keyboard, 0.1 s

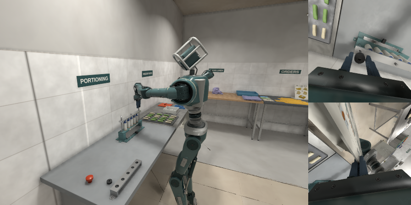R 384 386 1553, 12 68 -72, 80 -50 -34, 2. L -155 410 1416, -1 100 -1, -28 -1 -96, 37. Base. Camera 638, 0 25 97, 100 -1 0

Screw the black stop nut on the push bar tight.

R> x2 L> f1 q11
